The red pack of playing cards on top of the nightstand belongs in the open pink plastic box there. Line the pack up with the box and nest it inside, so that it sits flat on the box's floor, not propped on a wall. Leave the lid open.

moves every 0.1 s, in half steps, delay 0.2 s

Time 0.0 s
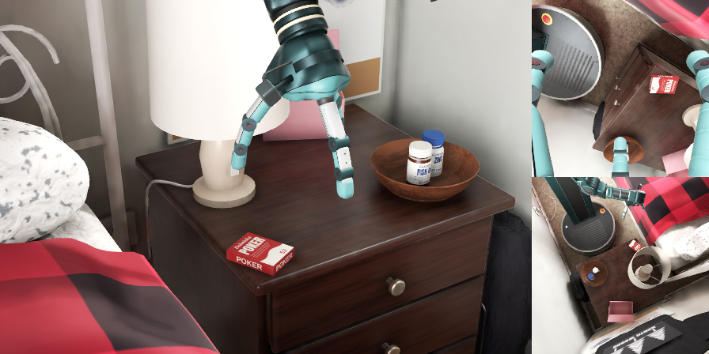C529 R512618471500600500450500587148t500416653i573542653m427542653e569554477

hold
R500500502502500506500t500506500i495497500m505497500
R498500506503498514500t500512500i490494500m510494500
R495498516506486523500i490494500m510494500
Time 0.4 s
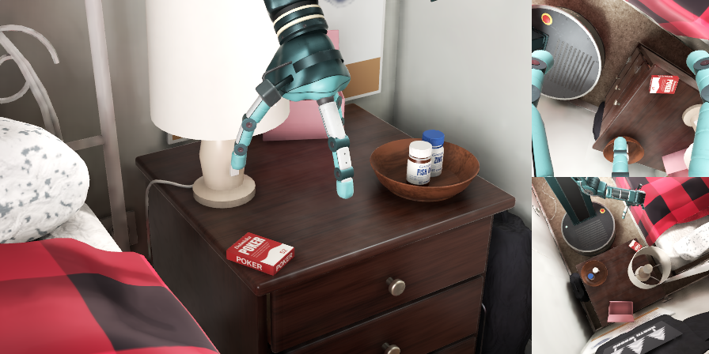C529 R512619471497600501450498587145t500419653i570540653m430540653e569555477

R492498529512468531500t500503501i495497502m505497502
R489498533515454533500t500513502i482490503m518490503
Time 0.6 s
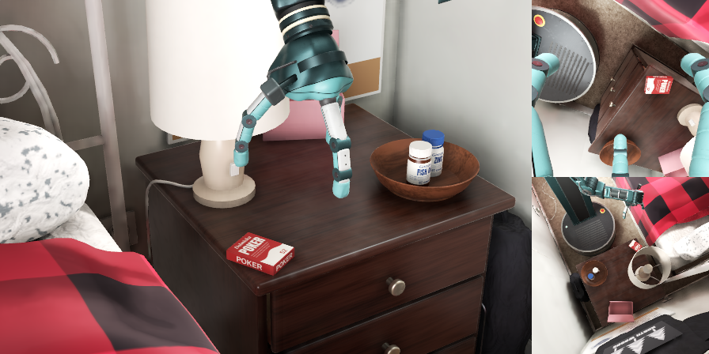C529 R511618473490599502447493584131t500426653i564537653m436537653e573556477

R488498531520446530500t500499499i499499499m501499499
R488498527522442522500t500500499
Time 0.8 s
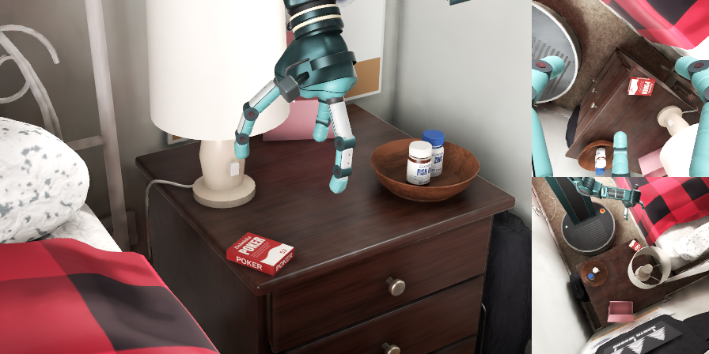C529 R510618476477597505435481574125t500428654i561535655m439535655e577557476

R490500523525438516500t500499500i500500499m500500499
R490500521525438512500t500500499i504502499m496503499
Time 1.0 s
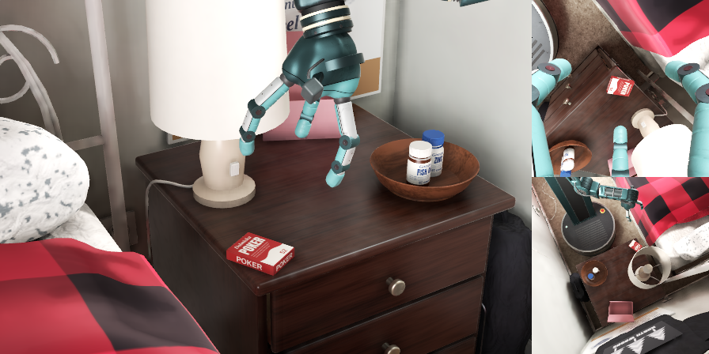C529 R508618480467594506423469556119t500429653i557533654m443533654e579558476

R490498521524438506500
R490498521522436500500
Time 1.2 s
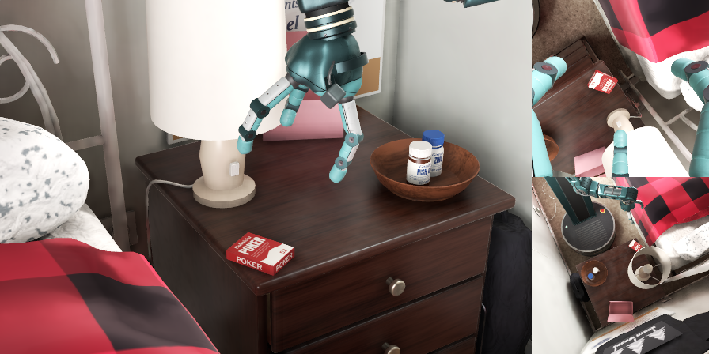C529 R507618482461592506414461533119t500430654i558533653m442533653e580558475

R490498519523436494500t500499500
R488498519521438488500
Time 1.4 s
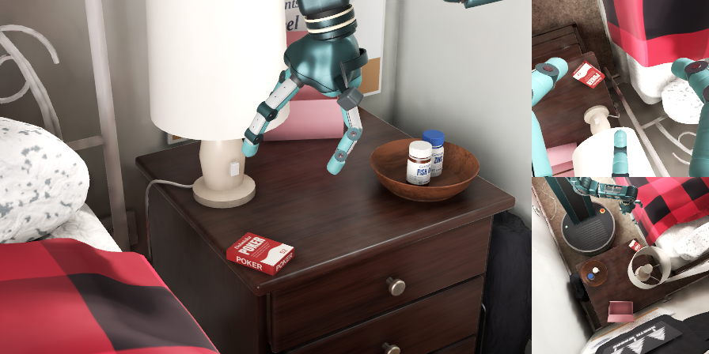C529 R506617484459591504409459509124t500429652i560535653m439535653e579558475

R486498519519438483500
R486498519516440475500
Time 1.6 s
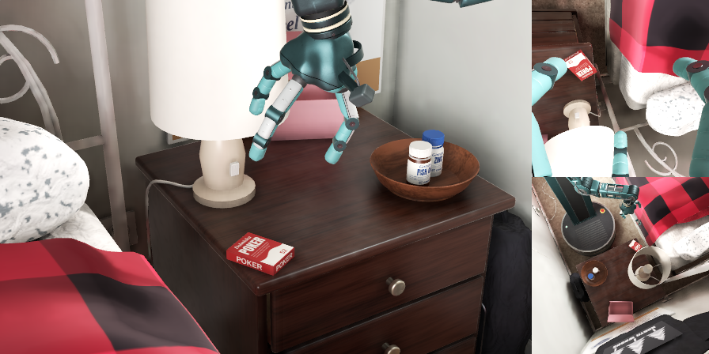C529 R505617487462593502409463484125t500429652i561535653m439535653e576557475

R486498521514444469500
R484498523511448461500
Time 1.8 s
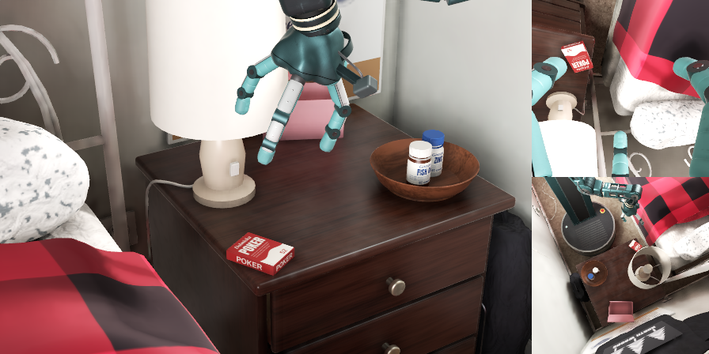C529 R503617489470595500412472461125t500429653i561535653m439535653e571555475

R484498523506452454500
R484496525503450464500
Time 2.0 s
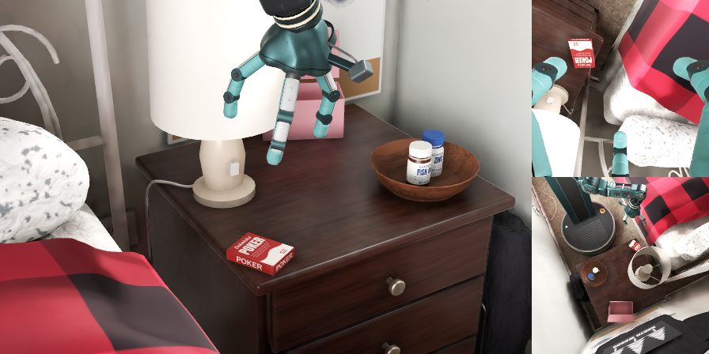C529 R502617491483599500419487443125t500429653i561535653m439535653e563552476

R488496525503442484500
R490498525502436496500
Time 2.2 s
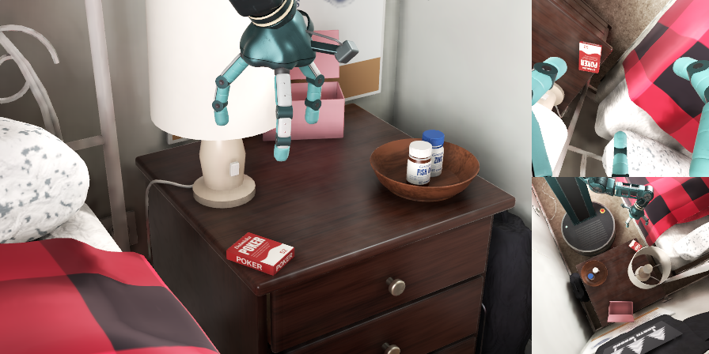C529 R501617494498600500430498429125t500429653i561535653m439535653e554547476

R492498525500432500500
R488496527500432500500
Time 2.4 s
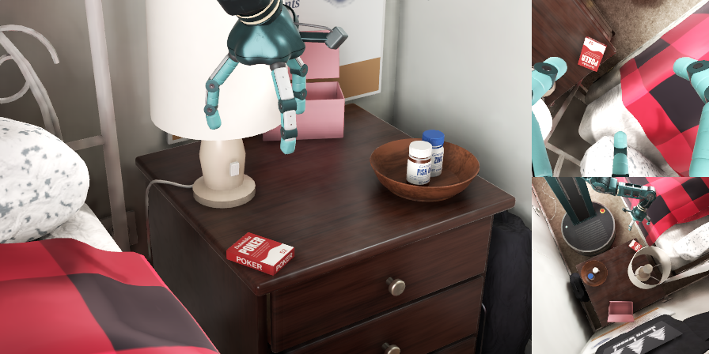C529 R499617497500600500455500411125t500429653i561535653m439535653e555548476

R488498527500432500500
R486498529500432502500
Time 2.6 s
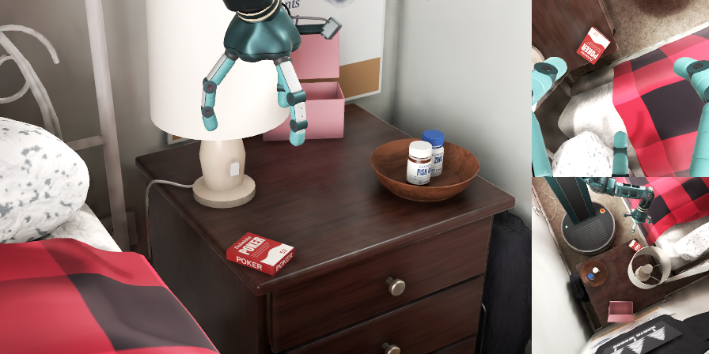C529 R498616500501600500473500404125t500429653i561535653m439535653e558549477

R486500531500434502500
R485498533500436502500
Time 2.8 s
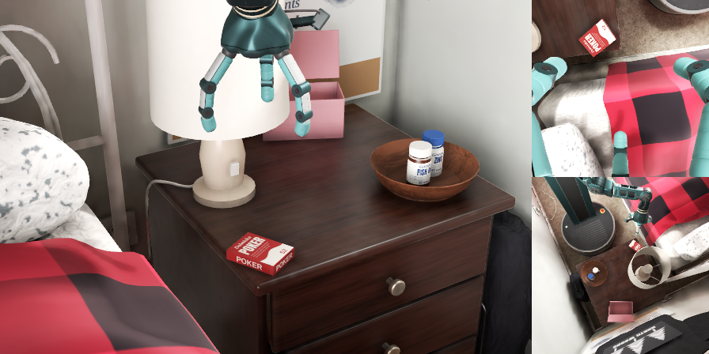C529 R496616503500600500499500400125t500429653i561535653m439535653e561551477

R485496535502436500500
R486496531502452500500
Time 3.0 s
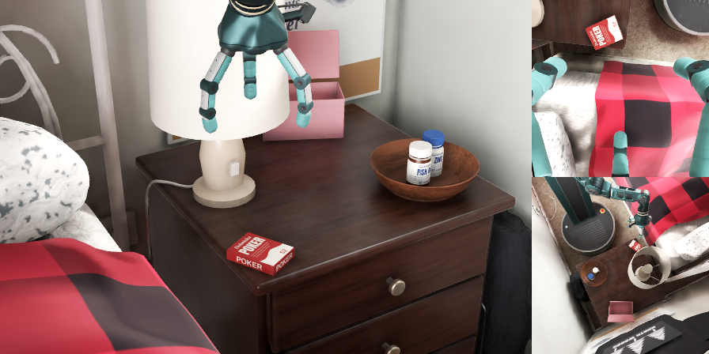C529 R495616506500600499523499403125t500429653i561535653m439535653e563552479

R488498525500474502500
R493500515500488502500
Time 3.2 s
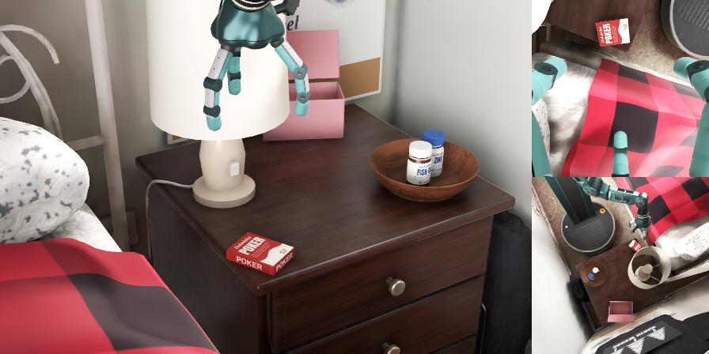C529 R493615510500600500542500409125t500429653i561535653m439535653e564552480

hold
hold
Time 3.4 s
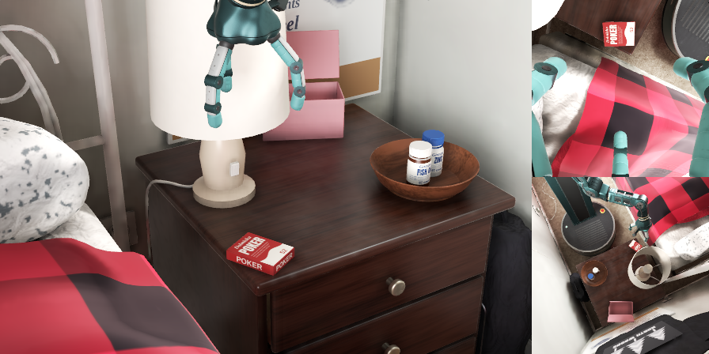C529 R492615512500600500546500411125t500429653i561535653m439535653e564552481

hold
hold
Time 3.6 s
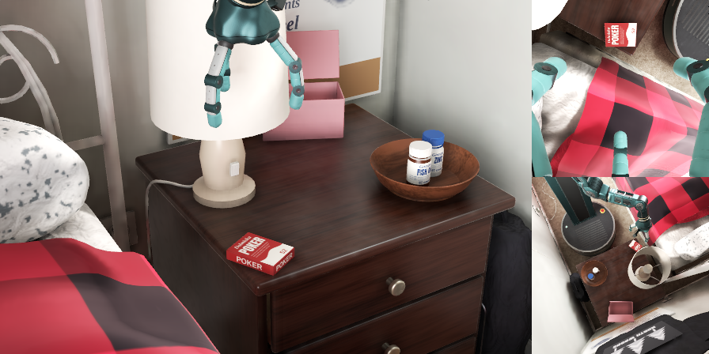C529 R492615512500600500546500411125t500429653i561535653m439535653e564552481

hold
R500506500
R500516500e498514500
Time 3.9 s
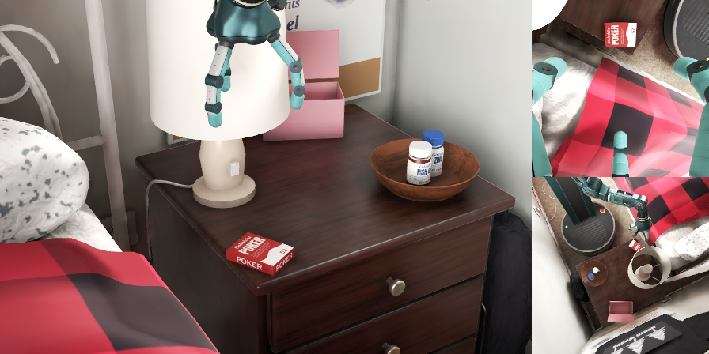C529 R492615512500600500546500411125t500429653i561535653m439535653e565552481

R500524500e498528500
R500534500e500538500
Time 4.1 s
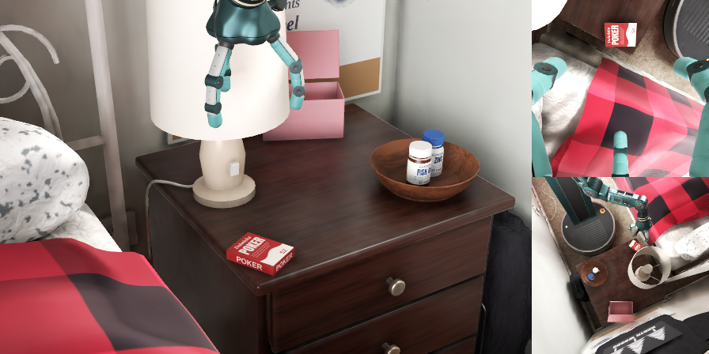C529 R492617512500600500546500411125t500429653i561535653m439535653e564553481

R500542500e498540500
R500550500e498540500
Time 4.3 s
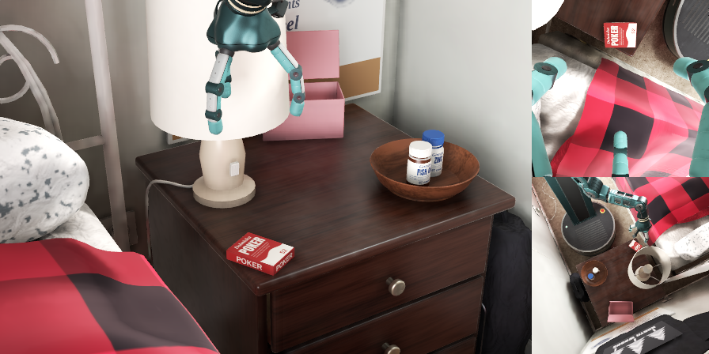C529 R492620512500600500546500411125t500429653i561535653m439535653e564557481

R500546500e498538500
R500540500e498538500
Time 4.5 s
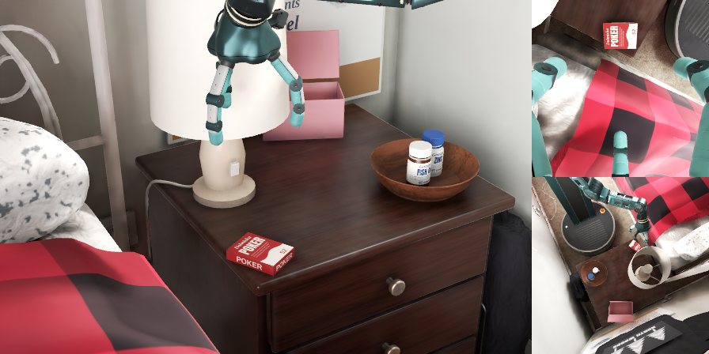C529 R492625512500600500546500411125t500429653i561535653m439535653e564561481

R500538500e500540500
R500540500e500542500
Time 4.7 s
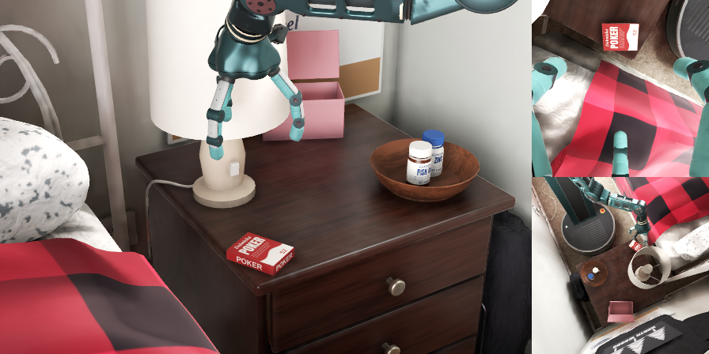C529 R492630512500600500546500411125t500429653i561535653m439535653e564566481

R502540500e500542500
R502538500e500540500
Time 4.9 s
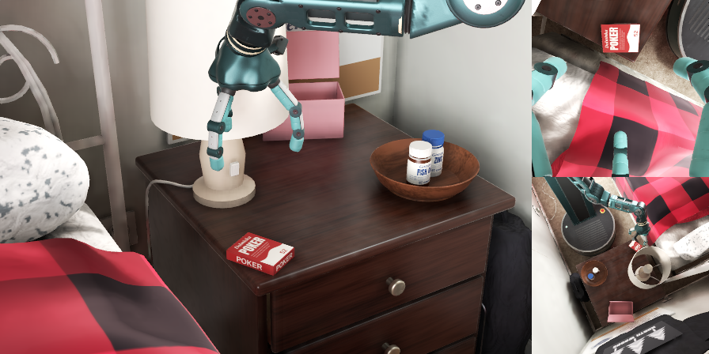C529 R492635512500600500546500411125t500429653i561535653m439535653e564570481

R500538500e498538500
R500540500e498538500
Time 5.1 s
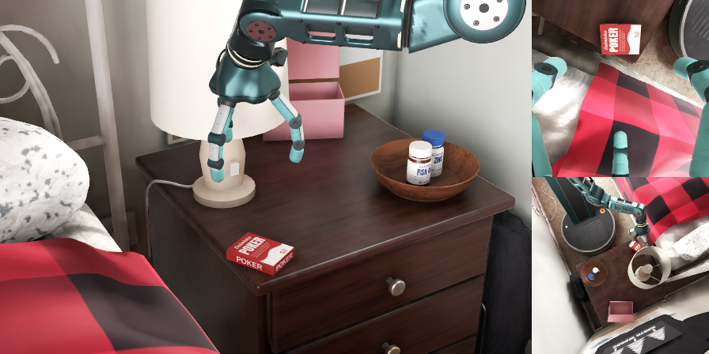C529 R492640512500600500546500411125t500429653i561535653m439535653e564575481

R500540500e498538500
R500538500e500538500
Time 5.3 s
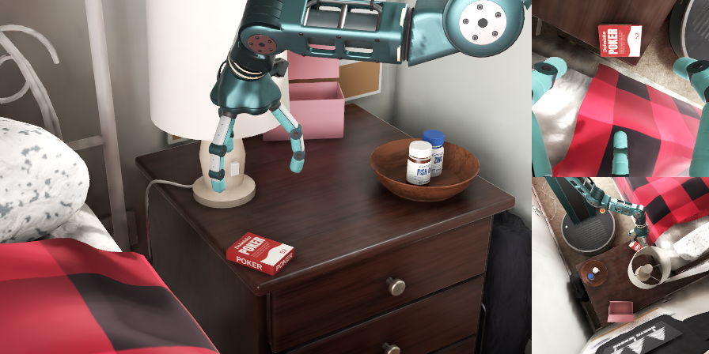C529 R492643512500600500546500411125t500429653i561535653m439535653e564579481

R500536500e500538500
R500534500e500538500
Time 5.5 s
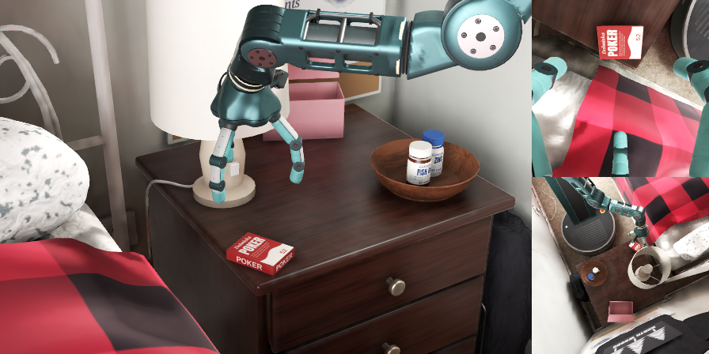C529 R492648512500600500546500411125t500429653i561535653m439535653e564583481

R500538500e500538500
R500540500e498540500
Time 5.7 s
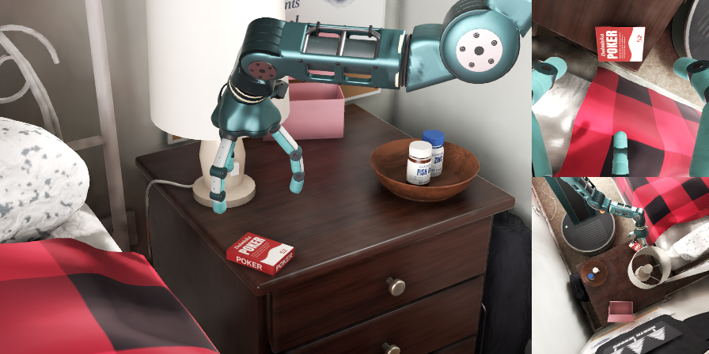C529 R492651512500600500546500411125t500429653i561535653m439535653e564587481

R500538500e500540500
R500536500e500540500
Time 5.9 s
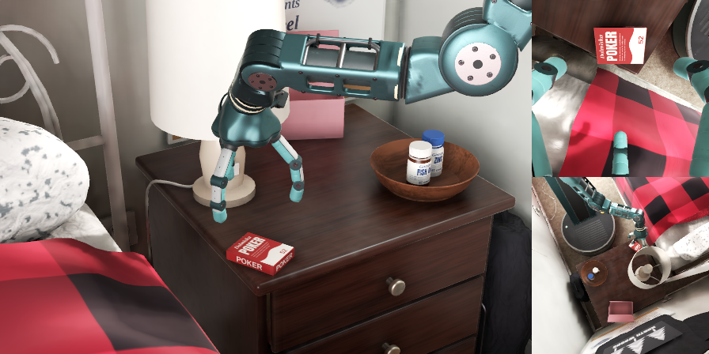C529 R492656512500600500546500411125t500429653i561535653m439535653e564591481

R502540500e500540500
R502540500e500540500
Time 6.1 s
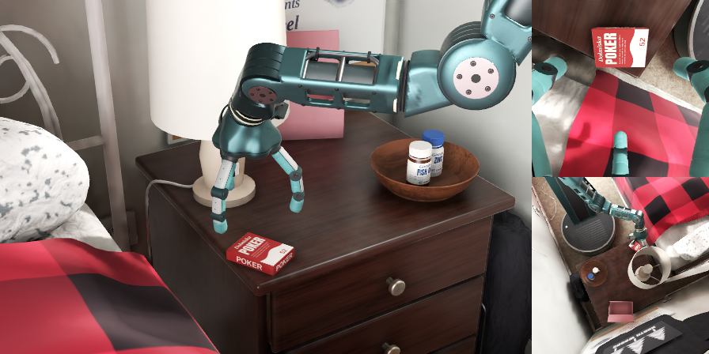C529 R492660512500600500546500411125t500429653i561535653m439535653e564596481

R500538500e498540500
R500536500e498540500
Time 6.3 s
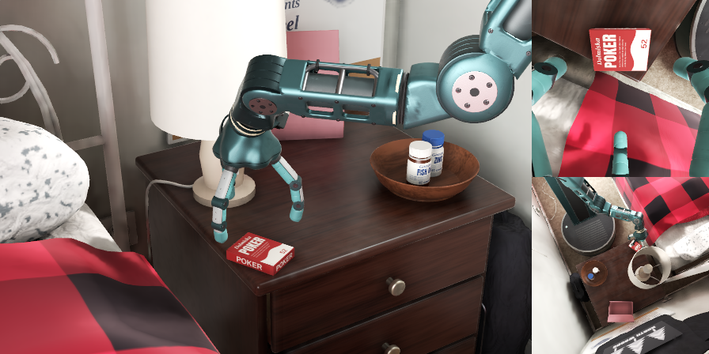C529 R492664512500600500546500411125t500429653i561535653m439535653e564600481

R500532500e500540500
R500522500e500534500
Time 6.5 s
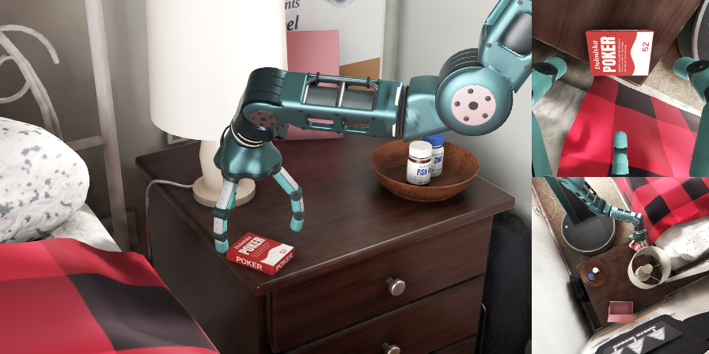C529 R492668512500600500546500411125t500429653i561535653m439535653e564604481

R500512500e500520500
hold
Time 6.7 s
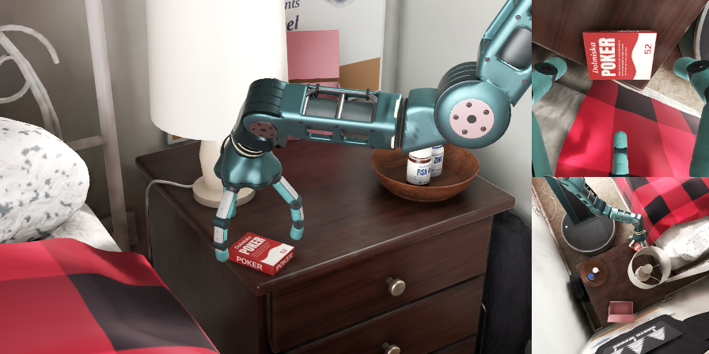C529 R492672512500600500546500411125t500429653i561535653m439535653e565608481

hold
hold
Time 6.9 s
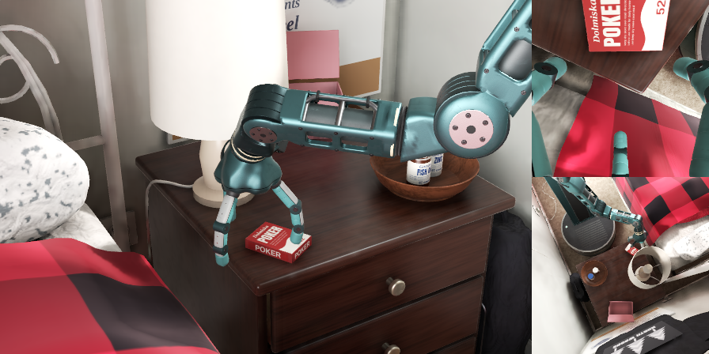C529 R492672512500600500546500411125t500429653i561535653m439535653e565609481

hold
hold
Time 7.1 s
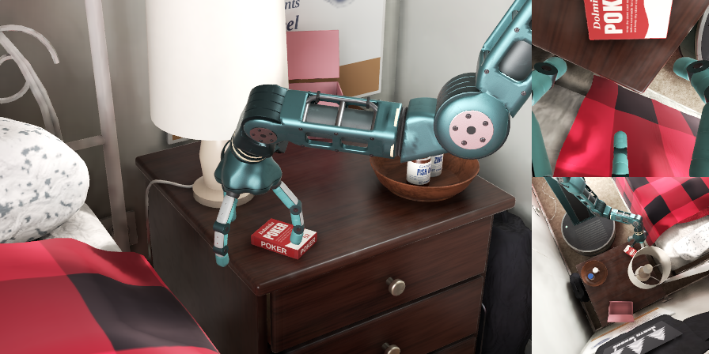C529 R492672512500600500546500411125t500429653i561535653m439535653e565609481

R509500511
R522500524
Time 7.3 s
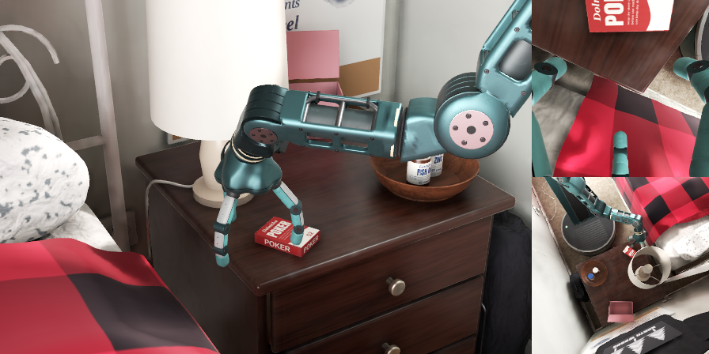C529 R492672512500600500546500411125t500429653i561535653m439535653e565609481

R535500539500498500500
R542504549
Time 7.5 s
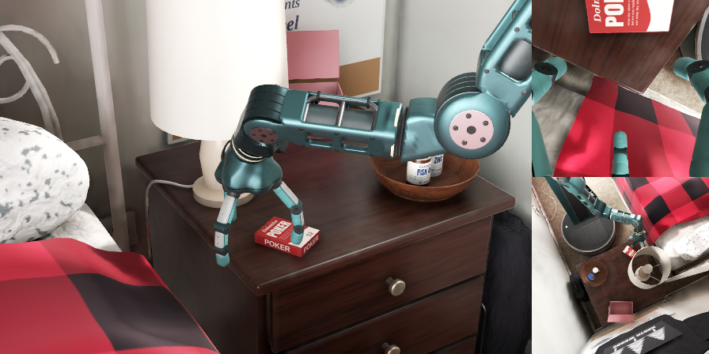C529 R494672513500600500546500411125t500429653i561535653m439535653e566610482

R543518545
R533530537t500503500i498499500m502499500
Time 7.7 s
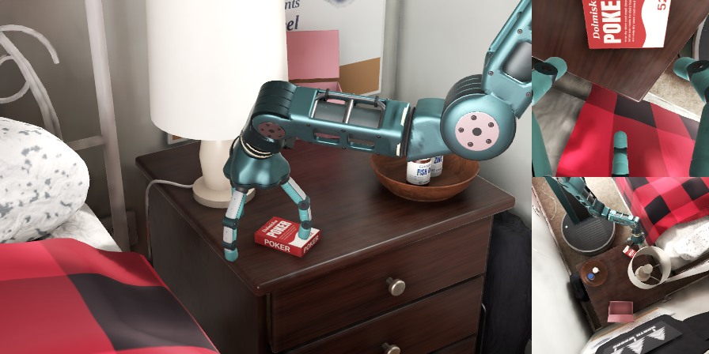C529 R498672518500600500547500412125t500429653i561535653m439535653e570611483

R520540522t500504500i497498500m503498500
R506540506t500508501i492496501m508496501
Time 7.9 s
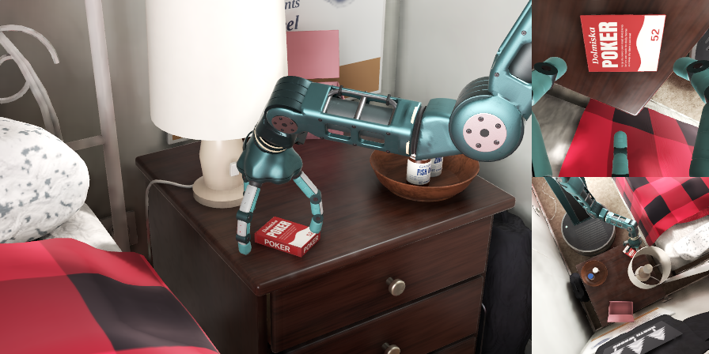C529 R502675523500600500547500412125t500429653i561535653m439535653e572612484

R500530500t500499500i499500500m501500500
R498518500t500503500i496498500m504498500
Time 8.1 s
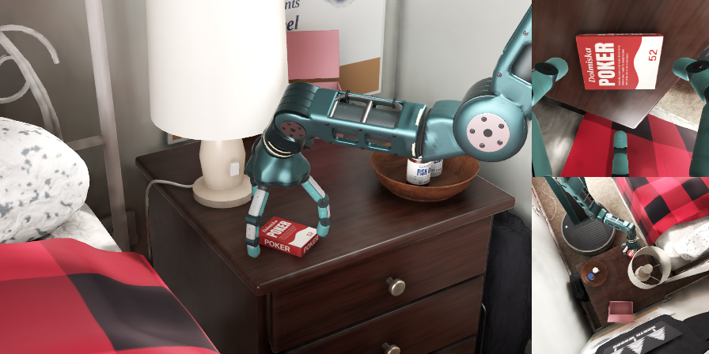C529 R504679525500600500547500412120t500432653i559534653m440534653e572612484

R500508500t500498499i503501499m498501499
hold
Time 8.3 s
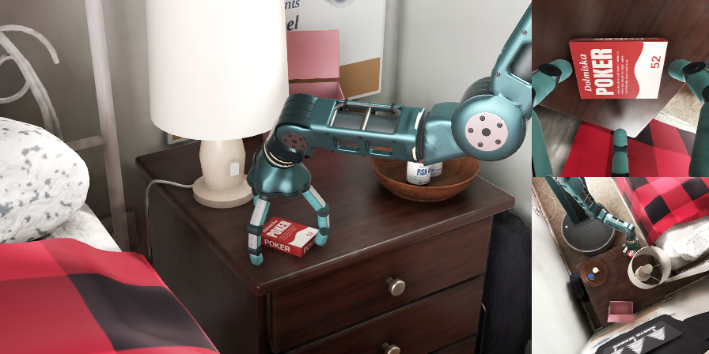C529 R503682525500600500547500412115t500433653i557533653m443533653e572611484

hold
Rt500503500i498499500m502499500
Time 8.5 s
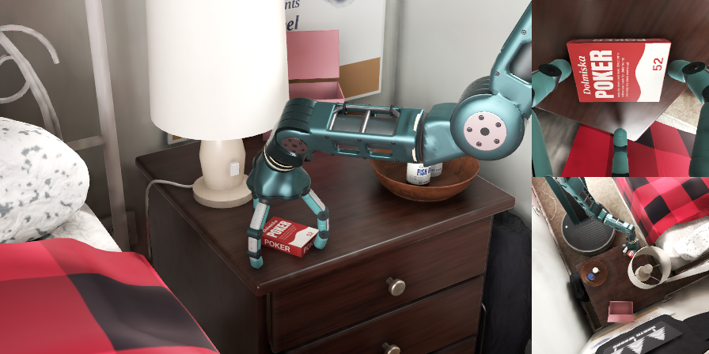C529 R504683525500600500547500412115t500434653i557533653m443533653e572612484

Rt500509500i492495500m508496500
Rt500513500i489494500m511494500
